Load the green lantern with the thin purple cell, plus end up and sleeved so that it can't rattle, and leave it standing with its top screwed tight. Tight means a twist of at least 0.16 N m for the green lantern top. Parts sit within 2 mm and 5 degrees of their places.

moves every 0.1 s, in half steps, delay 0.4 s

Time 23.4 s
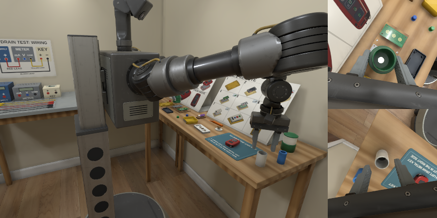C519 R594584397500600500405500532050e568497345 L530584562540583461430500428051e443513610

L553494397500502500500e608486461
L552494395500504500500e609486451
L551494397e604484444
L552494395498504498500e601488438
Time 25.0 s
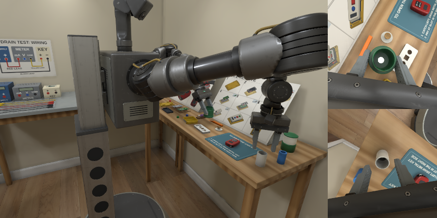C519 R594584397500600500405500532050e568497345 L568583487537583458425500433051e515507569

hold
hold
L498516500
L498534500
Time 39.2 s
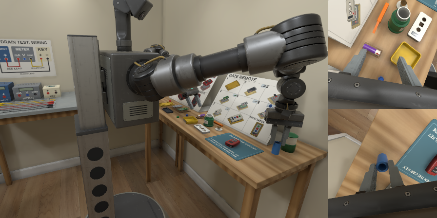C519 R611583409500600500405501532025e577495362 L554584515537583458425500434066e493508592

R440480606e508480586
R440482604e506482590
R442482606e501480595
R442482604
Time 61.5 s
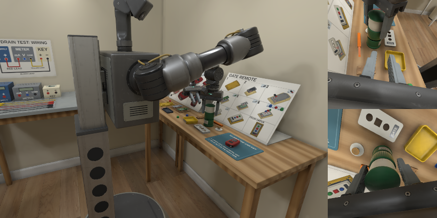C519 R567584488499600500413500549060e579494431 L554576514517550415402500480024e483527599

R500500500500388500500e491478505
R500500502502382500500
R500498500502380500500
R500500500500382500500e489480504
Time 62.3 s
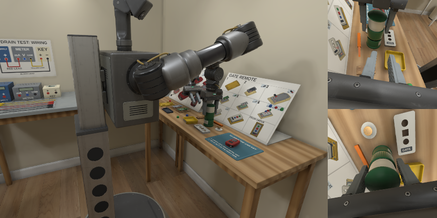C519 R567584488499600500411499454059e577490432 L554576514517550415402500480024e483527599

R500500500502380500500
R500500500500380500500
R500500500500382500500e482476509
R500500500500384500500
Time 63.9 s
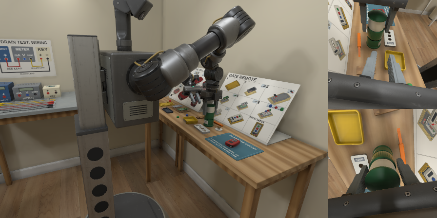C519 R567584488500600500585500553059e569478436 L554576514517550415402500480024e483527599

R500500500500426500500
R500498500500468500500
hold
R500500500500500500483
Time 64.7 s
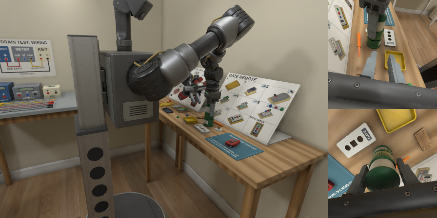C519 R567584488500600500497500600059e568477436 L554576514517550415402500480024e483527599

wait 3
R498506500
R498512500500508500500
R498512500500546500500
R500512500500586502500
R500512500500612502500
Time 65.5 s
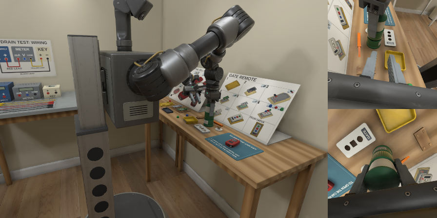C519 R567584488500600500497500600051e568477436 L554576514517550415402500480024e483527599

R500512500500620500500
R500512500500620500500
R500512500500620500500
R500512500500620500500
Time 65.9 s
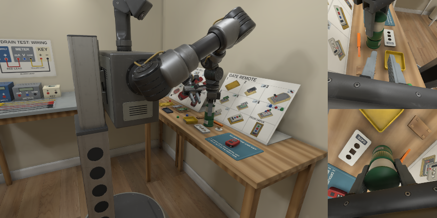C519 R567584488500600500534500594051e570479435 L554576514517550415402500480024e483527599

R500512500500618500500e514528498
R500512500500620500500e512524498
R500512500500620500500e512526498
R500512500500620500500e512528498
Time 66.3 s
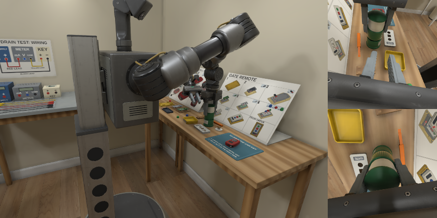C519 R567584488500600500595500531051e574485433 L554576514517550415402500480024e483527599

R500512500500618502500e512528498
R502512500500622502500
R502512500500622500500
R502512500498622500500
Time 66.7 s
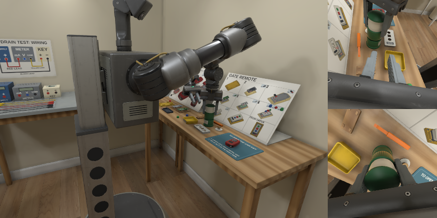C519 R567584488500600500593500462051e576488432 L554576514518550415402500480024e483527599

R502512500500620502500
R502512500500622500500e502508502
R502512498500620500500e500502502
R500512498498618500500e502508502
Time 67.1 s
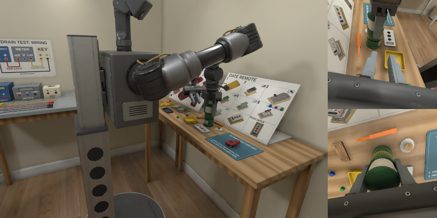C519 R567584488500600500537500407051e578492432 L554576514518550415402500480024e483527599

R500512498500620502500e502506500
R500512498500620502500e500502502
R500512498500622500500e504512503
R500512498498620502500e502506502
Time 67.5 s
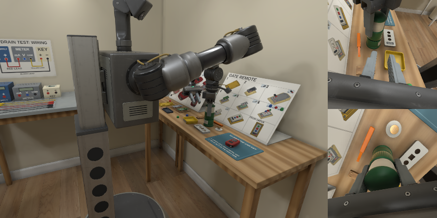C519 R567584488500600500458500409051e578493431 L554576514518550415402500480024e483527599

R500512498500618502500e502504500
R500512498500620500500e504510501
R500512498500612500500e508522499
R500506498500574502500
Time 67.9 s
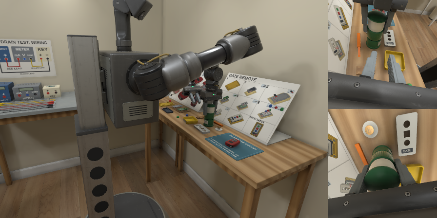C519 R567584488501600500405501468051e579494432 L554576514518550415402500480024e483527599

R500500498500534502510
R500500498500508502508
hold
hold
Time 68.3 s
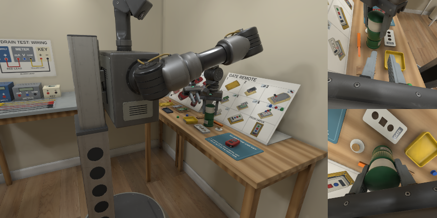C519 R567584488500600500410500543051e579494431 L554576514517550415402500480024e483527599

R498498500500492500500
R498500500500454500500
R500500500500414500500
R500500500500388500500e491480505
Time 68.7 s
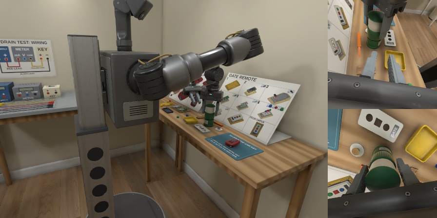C519 R567584488499600500413499549059e579495431 L554576514517550415402500480024e483527599

R500500500500382500500
R500500500502380500500
R500500500502382500500e489478502
R500500498500382500500
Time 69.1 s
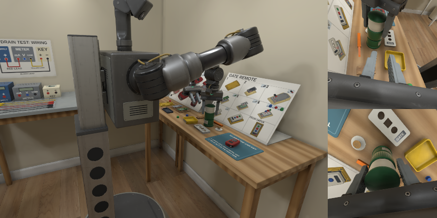C519 R567584488499600500401499513059e579494431 L554576514517550415402500480024e483527599

R500498500500384500500
R500498500500384500500
R500500500502382500500e487478504
R500500498502382500500
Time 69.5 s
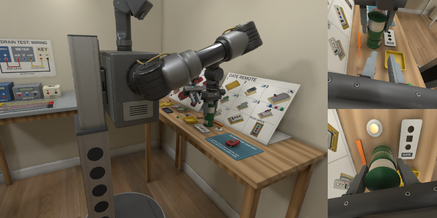C519 R567584488499600500422499437059e577490432 L554576514517550415402500480024e483527599

R500500500502380500500
R500500500500382500500e487478508
R498500500500382500500
R500500500500382500500
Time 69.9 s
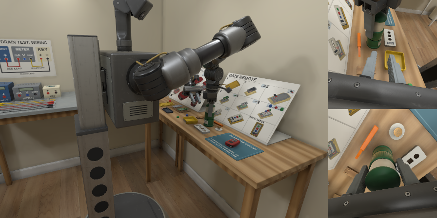C519 R567584488500600500491500400059e575486433 L554576514517550415402500480024e483527599

R500500500502382500500e485480508
R500500500502382500500
R500498498500382500500e489488502
R500500498500380500500
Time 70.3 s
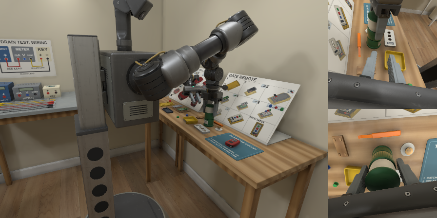C519 R567584488500600500566500425059e572482434 L554576514517550415402500480024e483527599

R500500500500382500500
R500500500500382500500e502500498
R500500500500382500500
R500500500502382502500e507506495
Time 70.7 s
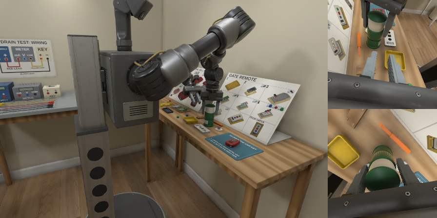C519 R567584488500600500600500496059e569478436 L554576514517550415402500480024e483527599

R500500500500382502500e502502498
R500500500500380500500
R500500500500390500500
R500498500500426500500
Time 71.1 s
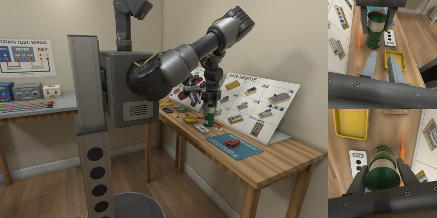C519 R567584488500600500565500576059e569478436 L554576514517550415402500480024e483527599

hold
R500500500500494500500
R500500500500500500483
hold
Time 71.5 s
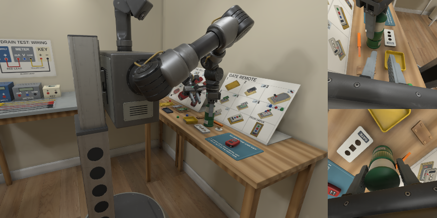C519 R567584488500600500504500600059e568477436 L554576514517550415402500480024e483527599

hold
hold
hold
hold
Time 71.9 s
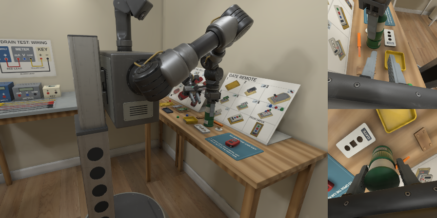C519 R567584488500600500497500600051e568477437 L554576514517550415402500480024e483527599

R500506498
R500510498500506500500
R500512500500544500500
R500512500500588500500
R500512500500614500500
R500512500500620500500e517524495
R500512500500618500500
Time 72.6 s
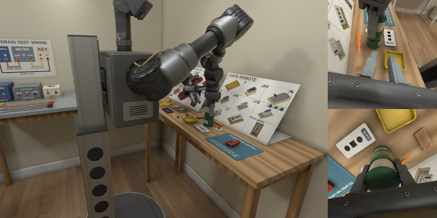C519 R567584488500600500498500600051e568477436 L554576514517550415402500480024e483527599

R500512500500620500500
R500512500500618502500
R500512500500620502500
R500512500498620500500e514526498
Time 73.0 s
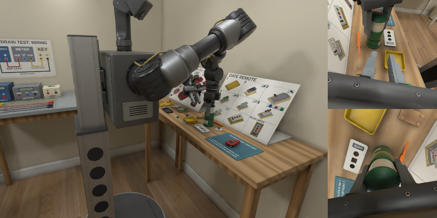C519 R567584488500600500561500580051e571480435 L554576514517550415402500480024e483527599

R500512500498620500500e512524498
R500512500500620500500e512526498
R500512500500622502500e513528496
R500512500500620502500
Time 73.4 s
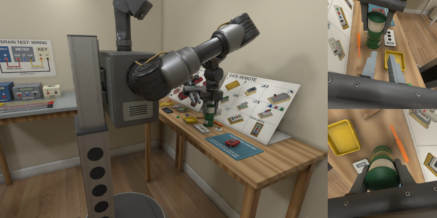C519 R567584488500600500599500511051e574485433 L554576514517550415402500480024e483527599

R500512500500618502500
R500512500500620502500
R500512500500620502500
R500512500500620502500e510524500
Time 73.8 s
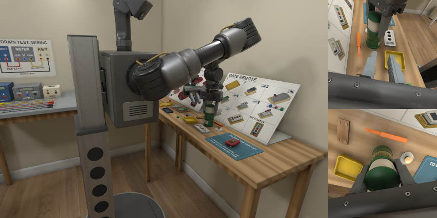C519 R567584488500600500576500435051e576488432 L554576514517550415402500480024e483527599

R500512500500620502500e506518501
R500512500500620502500e502506502
R500512500500618502500e502508500
R500512500500620500500e504510501
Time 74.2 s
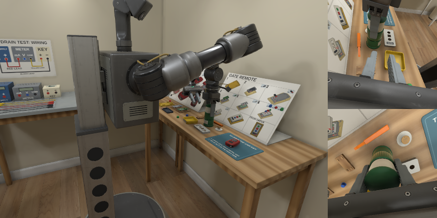C519 R567585488500600500497500400051e578494432 L554576514517550415402500480024e483527599

R500512500500620500500e502506500
R500512500500622502500e504510499
R500512500500618502500e504510499
R500512500500618500500e502504500
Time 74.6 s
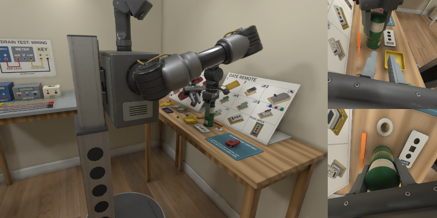C519 R567585488500600500432500426051e578493432 L554576514518550415402500480024e483527599

R500510500500612500500e502504500
R500506500500576500500e502504498
R500500498500534502510
R500500498500508500508
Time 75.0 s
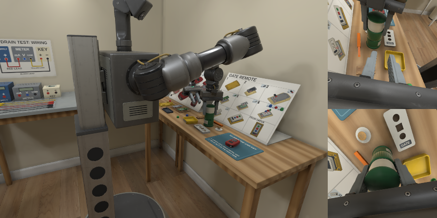C519 R567585488500600500400500508051e579494432 L554576514517550415402500480024e483527599

hold
hold
R498498500500492500500
R500498502500454500500
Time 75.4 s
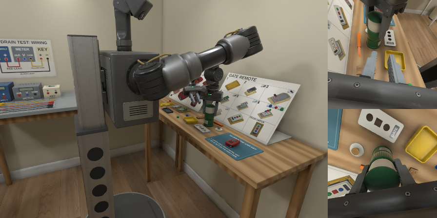C519 R567585488499600500413500549051e579494431 L554576514517550415402500480024e483527599

R500500500500414500500
R500500500500390500500e491480503
R500500500500382502500
R500498500500382502500
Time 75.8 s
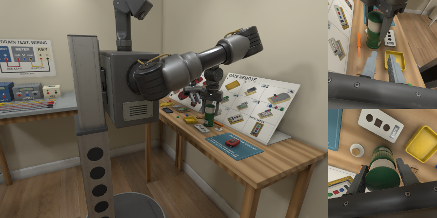C519 R567585488500600500412500548059e579494431 L554576514517550415402500480024e483527599

R500500500502380500500e489478502
R500500500502382500500
R500500500502382500500
R500500500500382500500
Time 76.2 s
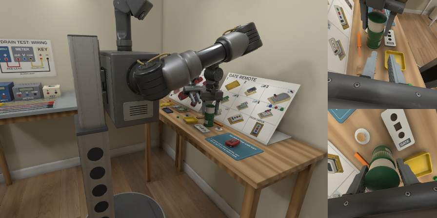C519 R567585488500600499401500483059e577491432 L554576514517550415402500480024e483527599

R500500498500382500500e485476508
R500500500500382500500
R500498500502382500500
R498500500502382500500
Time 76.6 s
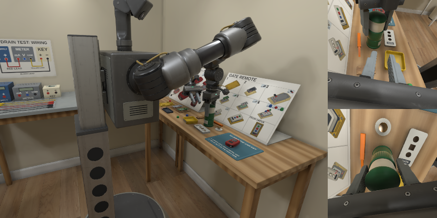C519 R567584488499600500444500417059e575487433 L554576514517550415402500480024e483527599

R500500498500382500500e483476507
R500500498500380500500
R500498500500382500500
R500500500502382500500e498496502
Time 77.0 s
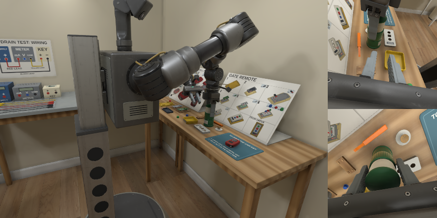C519 R567585488499600500521500402059e572483434 L554576514517550415402500480024e483527599

R500500500502382500500
R500500498502382500500e502502498
R500500500500380500500e500502500
R500500500500382500500
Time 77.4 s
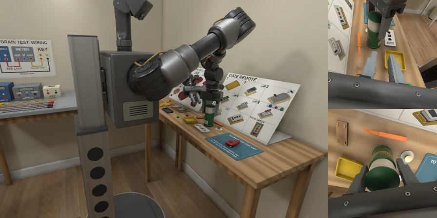C519 R567584488500600499585500448059e569479436 L554576514517550415402500480024e483527599

R500500500500382500500e502504500
R500498500500382500500
R500500500500382500500e504506499
R500500500500380500500
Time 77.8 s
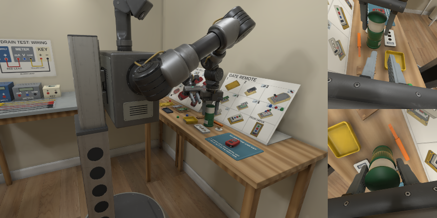C519 R567585488500600500597500526059e569478436 L554576514517550415402500480024e483527599

R500500500500390502500
R500500500500428502500
R500500500500468500500
hold
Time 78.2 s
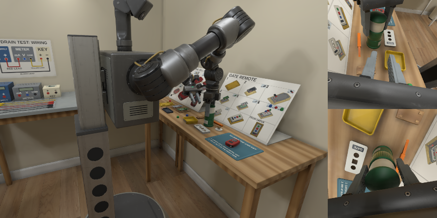C519 R567584488500600500548500588059e569478436 L554576514517550415402500480024e483527599

R500500500500500500483
hold
hold
hold
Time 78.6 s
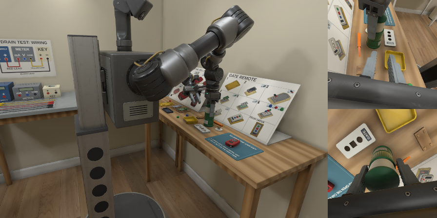C519 R567585488500600500497500600059e568477437 L554576514517550415402500480024e483527599

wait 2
R500508500
R500516500500508500500
R500518500500544500500
R500520500500586500500
R500520500500612500500
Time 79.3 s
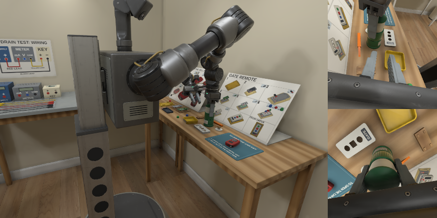C519 R567585488500600500497500600051e568477437 L554576514517550415402500480024e483527599

R500522500500618500500
R500524500500618500500
R500524500500618500500e518534499
R500526500500620502500e516532499
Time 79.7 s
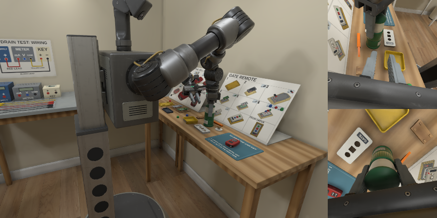C519 R567585488500600500525500597051e570479436 L554576514518550415402500480024e483527599

R500526500500618502500
R500528500498618500500
R500528500498620502500
R500528500500618502500
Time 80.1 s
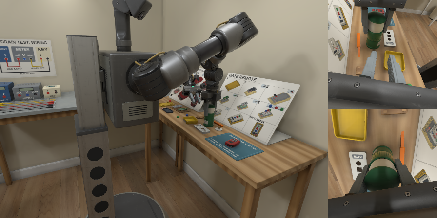C519 R567585488500600500587500550051e573484434 L554576514518550415402500480024e483527599

R500528500500618502500
R500528500500618502500e514536502
R500528500500618502500e512534502
R500528500500618502500e512536502
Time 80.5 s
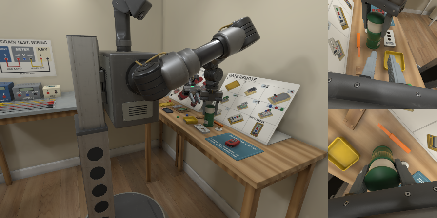C519 R567585488500600500596500473051e575488433 L554576514518550415402500480024e483527599

R500528500500620502500e514540500
R500528500500620502500e514538500
R500528500500618502500e508524501
R500528500500618502500e504516503
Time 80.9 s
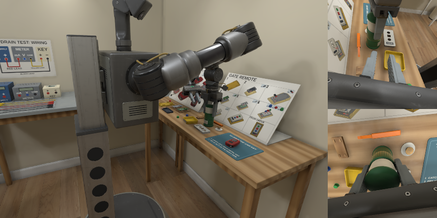C519 R567585488501600500539500408051e578493432 L554576514518550415402501480024e483527599

R500528500500614502500e506520503
R500528500500590502500e508526503
R500528498500562502500e508526501
R500528498500546502500e504514503
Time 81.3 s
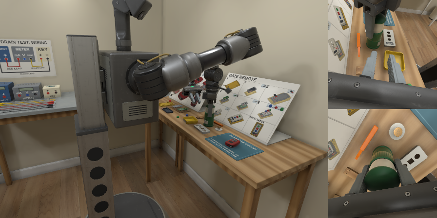C519 R567585488500600500470500405051e579495432 L554576514518550415402501480024e483527599

R500528498500542502500e499504504
R500528500500542502500e501506504
R500528500500540502500
R500528498500540502500
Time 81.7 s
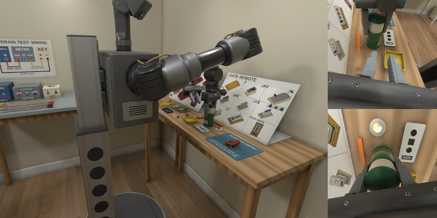C519 R567585488500600500420500440051e579496432 L554576514518550415402500480024e483527599

R500528498500542502500
R500528498500542502500
R500528498500540502500
R500528498500532502500e504516503
